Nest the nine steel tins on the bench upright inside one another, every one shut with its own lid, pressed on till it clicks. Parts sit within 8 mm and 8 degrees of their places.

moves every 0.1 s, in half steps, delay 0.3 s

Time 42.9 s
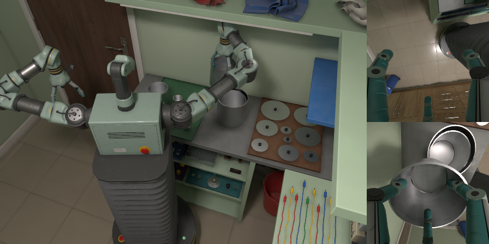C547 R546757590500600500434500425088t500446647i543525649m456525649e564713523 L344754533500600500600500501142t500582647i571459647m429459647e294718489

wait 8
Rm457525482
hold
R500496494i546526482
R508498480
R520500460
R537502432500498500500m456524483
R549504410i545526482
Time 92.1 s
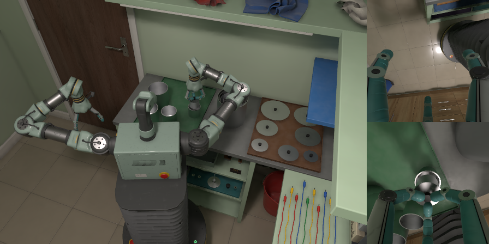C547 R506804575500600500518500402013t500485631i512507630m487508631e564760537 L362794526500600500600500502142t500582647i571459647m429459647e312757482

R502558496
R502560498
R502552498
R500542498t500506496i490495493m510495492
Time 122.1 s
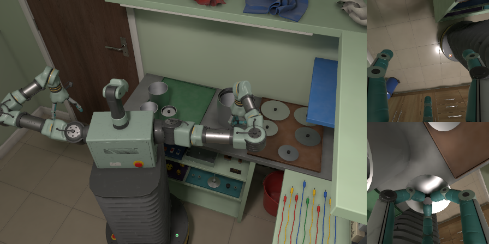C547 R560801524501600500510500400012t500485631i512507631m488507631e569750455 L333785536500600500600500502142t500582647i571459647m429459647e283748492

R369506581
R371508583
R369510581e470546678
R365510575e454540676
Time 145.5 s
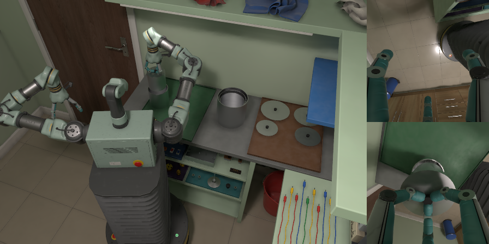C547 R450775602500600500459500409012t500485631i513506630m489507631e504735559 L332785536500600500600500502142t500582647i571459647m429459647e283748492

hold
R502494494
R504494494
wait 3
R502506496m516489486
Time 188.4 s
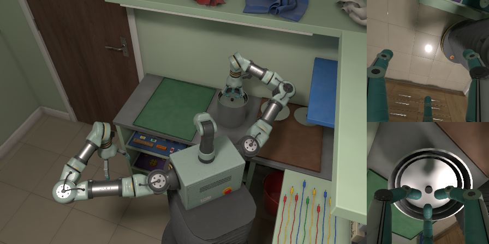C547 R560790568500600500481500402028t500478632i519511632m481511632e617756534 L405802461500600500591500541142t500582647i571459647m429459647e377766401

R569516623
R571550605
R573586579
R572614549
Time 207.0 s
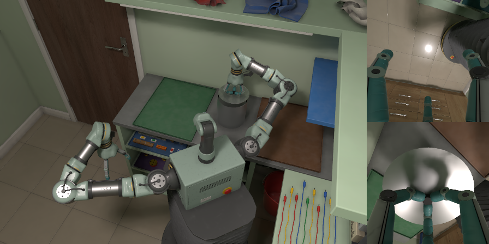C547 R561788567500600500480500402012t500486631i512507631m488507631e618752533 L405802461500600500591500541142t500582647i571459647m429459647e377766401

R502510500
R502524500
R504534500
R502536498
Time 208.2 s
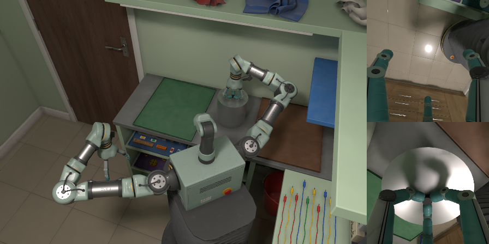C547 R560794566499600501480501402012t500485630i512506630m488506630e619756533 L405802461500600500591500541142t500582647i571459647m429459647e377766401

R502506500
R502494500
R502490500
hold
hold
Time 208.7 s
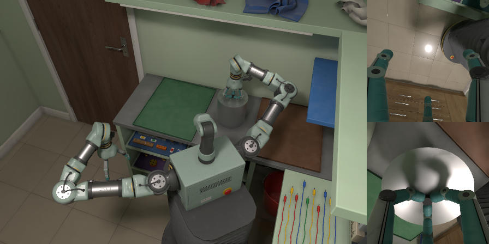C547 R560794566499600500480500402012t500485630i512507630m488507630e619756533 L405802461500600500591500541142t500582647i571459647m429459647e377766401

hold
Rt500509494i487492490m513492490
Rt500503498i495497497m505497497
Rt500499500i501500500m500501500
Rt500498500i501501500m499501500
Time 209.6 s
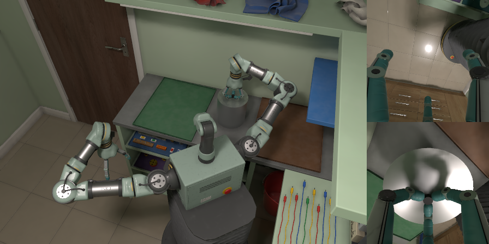C547 R560793566500600500480500402017t500484631i514509632m486509632e619756533 L405802461500600500591500541142t500582647i571459647m429459647e377766401

Rt500489502m489506502
Rt500494501i506503502m494503502
hold
Rt500498501
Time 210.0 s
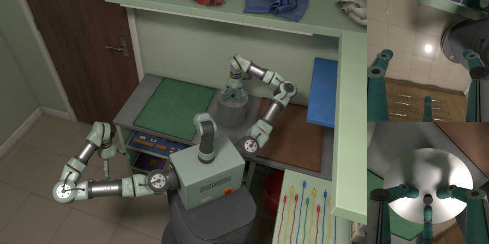C547 R560793566500600500480500402042t500471633i525514632m475515632e619755533 L405802461500600500591500541142t500582647i571459647m429459647e377766401

R500494498
R500474498i501501501m499501501
R500450494
R496418482
R492398464
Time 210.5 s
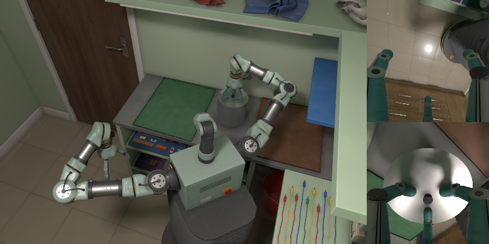C547 R560793566500600500480500402049t500467634i528516633m472516634e619755533 L405802461500600500591500541142t500582647i571459647m429459647e377766401

R489394438
R485404412
R481424390e500448474
R481444374
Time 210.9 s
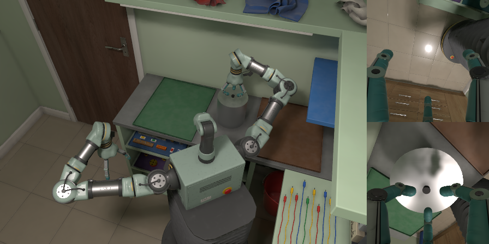C547 R560783565500600500480500402050t500467634i529517634m472517634e617750532 L405802461500600500591500541142t500582647i571459647m429459647e377766401

R489466368
R499486368
R507502386
R511510410
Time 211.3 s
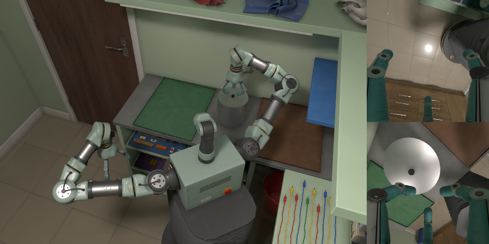C547 R557770550500600500480500402050t500467634i529517634m472517634e617741528 L405802461500600500591500541142t500582647i571459647m429459647e377766401

R509508442
R506504470
hold
hold
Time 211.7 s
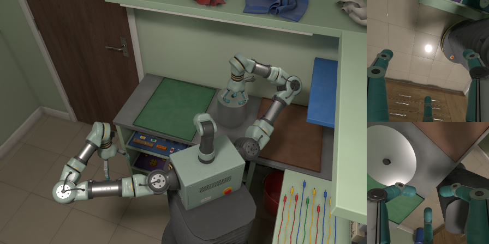C547 R557769531500600501480501402050t500467634i529517634m472517634e619741526 L405802461500600500591500541142t500582647i571459647m429459647e377766401

hold
hold
hold
hold
R502500498
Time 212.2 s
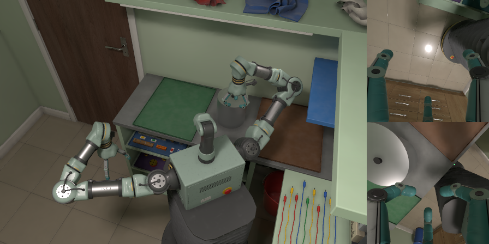C547 R557770528500600500480500402050t500467634i529517634m472517634e620742526 L405802461500600500591500541142t500582647i571459647m429459647e377766401

hold
hold
hold
hold
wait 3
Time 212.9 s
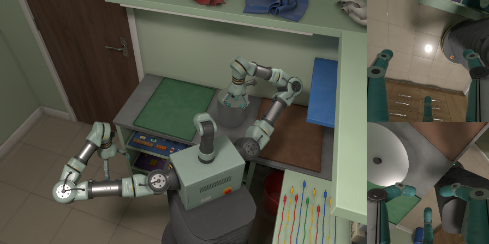C547 R557770528500600500480500402050t500467634i529517634m472517634e620742526 L405802461500600500591500541142t500582647i571459647m429459647e377766401

hold
hold
hold
hold
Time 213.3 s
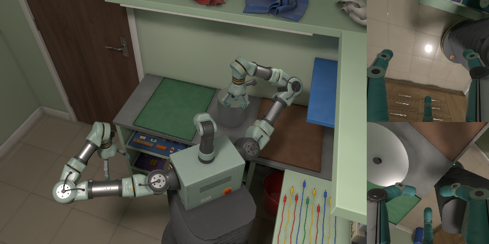C547 R557770528500600500480500402050t500467634i529517634m472517634e620742526 L405802461500600500591500541142t500582647i571459647m429459647e377766401

hold
hold
hold
hold
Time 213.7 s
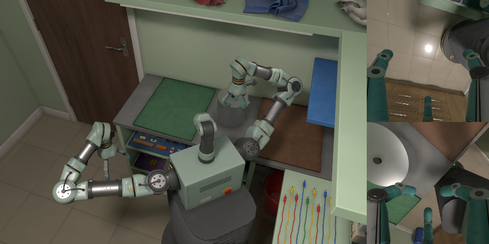C547 R557770528500600500480500402050t500467634i529517634m472517634e620742526 L405802461500600500591500541142t500582647i571459647m429459647e377766401

done
